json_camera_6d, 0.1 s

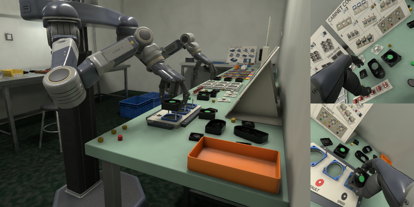R 61 -6 755, -1 97 26, 89 12 -44, 55, tips 16 12 124, 24 81 125, 6 81 125, -10 43 56, -22 42 51. L 274 -147 1211, -1 97 26, -88 -13 46, 72, tips 15 -3 124, 24 -90 125, 7 -91 125, -10 -40 66, -22 -39 60. Base. Camera 267, 0 -97 -26
{"right": {"position": [0.061, -0.006, 0.755], "rotation": [0.453, -0.224, 0.863, 0.891, 0.125, -0.436], "gripper": 0.055, "thumb": [0.016, 0.012, 0.124], "index": [0.024, 0.081, 0.125], "middle": [0.006, 0.081, 0.125], "ring": [-0.010, 0.043, 0.056], "little": [-0.022, 0.042, 0.051]}, "left": {"position": [0.274, -0.147, 1.211], "rotation": [-0.475, 0.221, -0.852, -0.880, -0.128, 0.458], "gripper": 0.072, "thumb": [0.015, -0.003, 0.124], "index": [0.024, -0.090, 0.125], "middle": [0.007, -0.091, 0.125], "ring": [-0.010, -0.040, 0.066], "little": [-0.022, -0.039, 0.060]}, "base": [0.000, 0.000, 0.000]}

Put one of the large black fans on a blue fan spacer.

{"right": {"position": [0.060, 0.008, 0.759], "rotation": [0.453, -0.224, 0.863, 0.892, 0.125, -0.435], "gripper": 0.040, "thumb": [0.016, 0.035, 0.121], "index": [0.023, 0.070, 0.124], "middle": [0.006, 0.070, 0.123], "ring": [-0.010, 0.043, 0.056], "little": [-0.021, 0.041, 0.052]}, "left": {"position": [0.274, -0.147, 1.211], "rotation": [-0.475, 0.221, -0.852, -0.880, -0.128, 0.458], "gripper": 0.073, "thumb": [0.015, -0.003, 0.124], "index": [0.024, -0.091, 0.125], "middle": [0.007, -0.091, 0.125], "ring": [-0.010, -0.040, 0.066], "little": [-0.021, -0.039, 0.060]}, "base": [0.000, 0.000, 0.000]}
